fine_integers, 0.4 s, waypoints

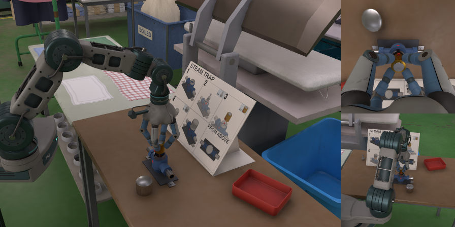R 561 -10 123, 0 0 -100, 31 95 0, 31, tips 0 -23 158, 25 0 157, 0 26 157, -24 0 157. Base. Camera 565 -1011 799, 3 87 -49, 100 -2 2
56051,-1000,12266,4898,31015,-61,3056,0,-2334,15776,2519,0,15702,0,2621,15742,-2438,0,15738,0,0,0

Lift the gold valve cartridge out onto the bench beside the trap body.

51931,-348,14872,4892,31025,-55,1542,0,-1712,15543,1694,0,15387,0,1603,15328,-1426,0,15329,2,-1,0
